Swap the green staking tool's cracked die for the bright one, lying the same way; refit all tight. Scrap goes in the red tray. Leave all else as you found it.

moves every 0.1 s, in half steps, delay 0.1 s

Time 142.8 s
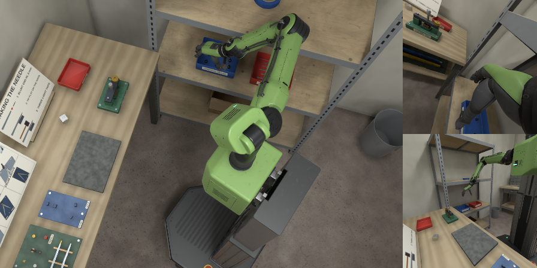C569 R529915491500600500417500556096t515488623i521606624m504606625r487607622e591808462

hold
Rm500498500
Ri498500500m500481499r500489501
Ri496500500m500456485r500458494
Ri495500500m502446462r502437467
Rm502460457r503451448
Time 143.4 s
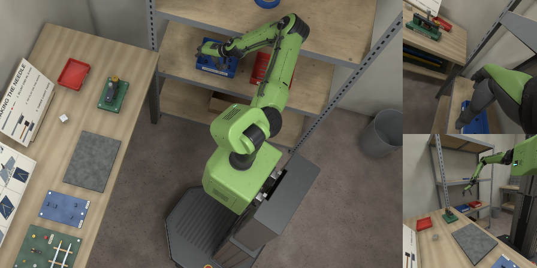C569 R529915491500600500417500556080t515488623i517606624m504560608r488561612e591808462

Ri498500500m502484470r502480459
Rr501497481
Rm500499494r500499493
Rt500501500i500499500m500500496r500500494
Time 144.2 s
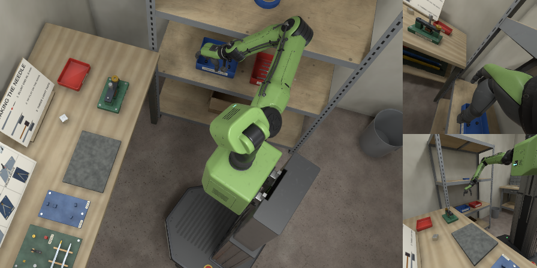C569 R526912486493600505417492555052t515501624i515592625m506544575r490540566e598812459

R451474414515490526500t500513500i500487500
R449476408513488526500t500513500i500488500
R449478406511486526500t500502500i500499500
R451480406509484524500t501513498i501487498m500500498r500500499
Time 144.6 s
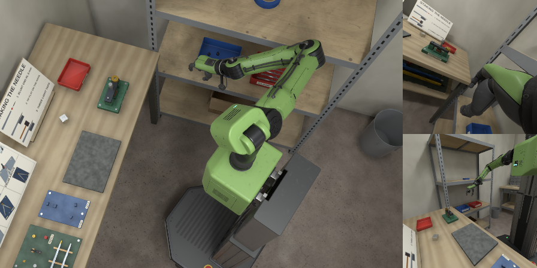C569 R516908470477596512416474548031t515515624i515578625m506544575r490540566e611828451

R455484403507484524500t500501500i500496500m500500499r500499500
R459486401507484526500t499503500i499497500r500500501
R461486401507486528500t500507499i500494499r500500501
R467488399509486530500t502526494i503476493m500500498r500500498
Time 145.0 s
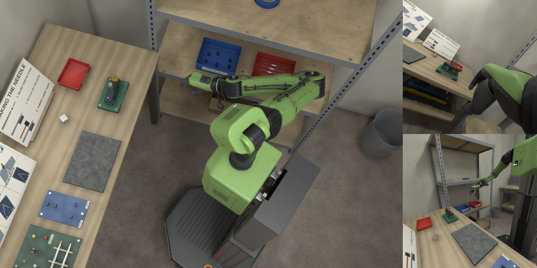C569 R506903448456588514419454535022t515521624i515571625m506544573r490540566e620859428

R475492395511490530500t500506499i500494499m500500501r500500499
R487494396511494532500t499492502i498510503
R501498402513500532500i498516504r500500501
R519502413515508528500
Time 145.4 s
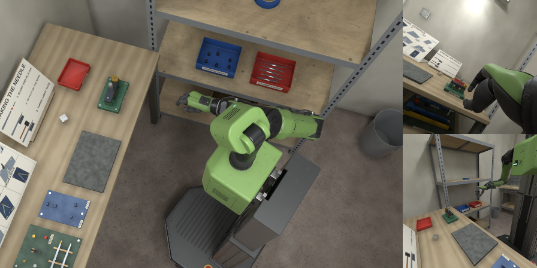C569 R502901429438577518428436528015t515526624i515568625m506544574r490540565e620874403

R528506433515512522500
R529506453512514514500
R521506475506510506500
R510504490
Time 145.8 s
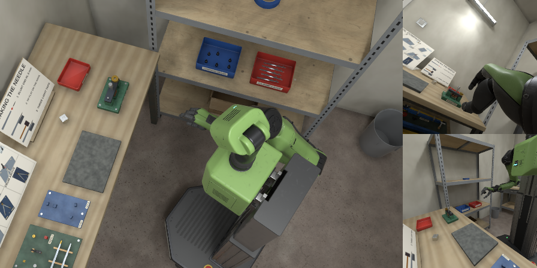C569 R507902417431565532441424527022t515521624i515573625m506544574r490540566e621877370

hold
hold
hold
hold
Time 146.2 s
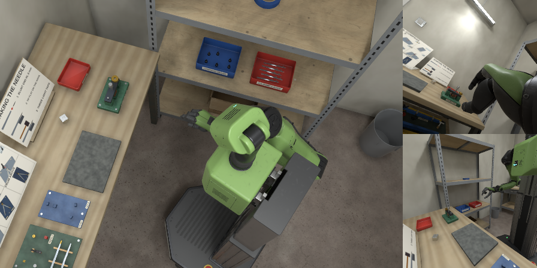C569 R507902416431565532441424527023t515521624i515573625m506544574r490540566e621876366

B499500499
B496500492
B490500480
B482501466
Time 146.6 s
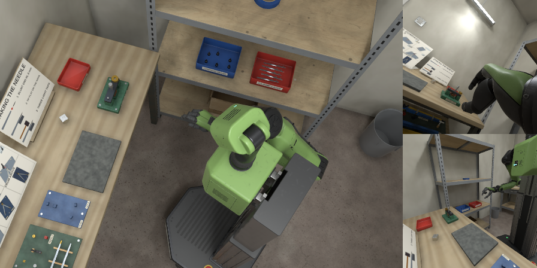C569 R510902417432565533442424528022t515521624i515573625m506544574r490540566e623876364

B475501453
B470502442
B466502434
B462502428
